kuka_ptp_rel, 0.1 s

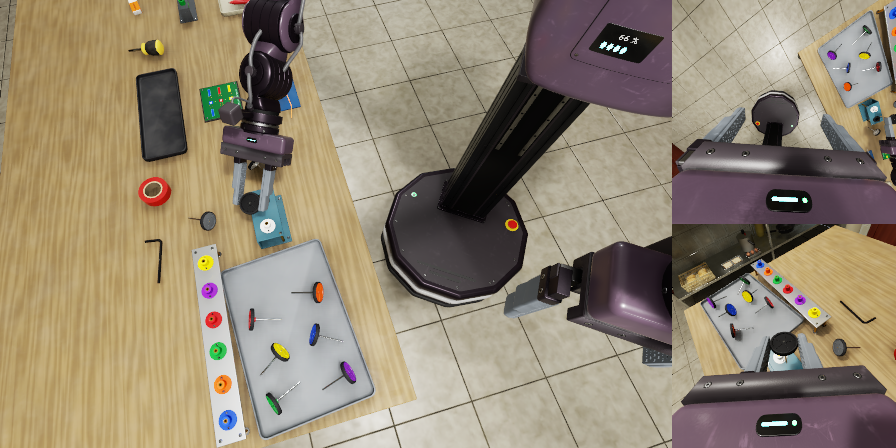R joints 79 119 -114 119 -7 1 80, 407 -485 131, 79 8 -61, 5 -100 -7, 39. L joints 136 -9 -123 66 -74 58 160, 510 -52 375, 0 0 -100, 0 -100 0, 110. Torso joints 744. Camera 618 -242 703, -36 -14 -92, -34 94 -1

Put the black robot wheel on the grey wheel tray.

R: PTP_REL {A1 0.32, A2 -3.04, A3 2.97, A4 -0.70, A5 -6.11, A6 -2.46, A7 4.95}
R: GRIP(28.9)
